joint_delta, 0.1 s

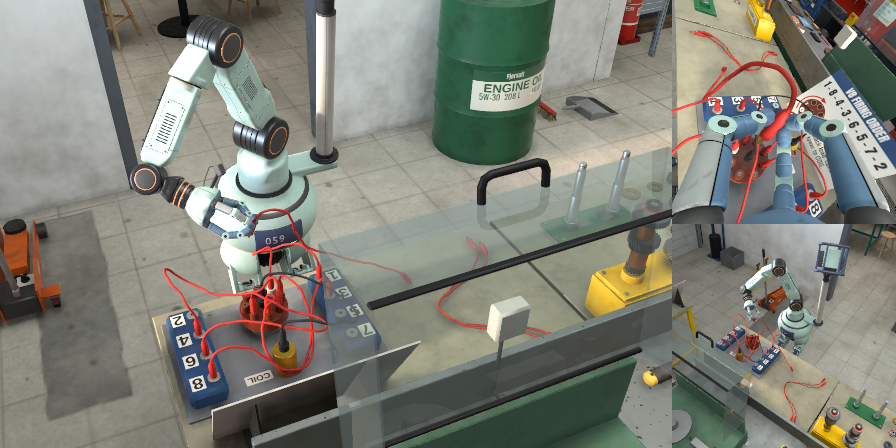R joints 55 17 120 66 87 -55, 362 -150 320, 55 74 -39, 80 -60 0, 9, tips 0 -20 146, 7 5 144, -7 4 143. Torso joints 282. Base. Camera 1617 -423 1280, -74 29 -60, 38 92 -3

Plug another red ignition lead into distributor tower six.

R534578493520493438503t501530481i486479485m503483494
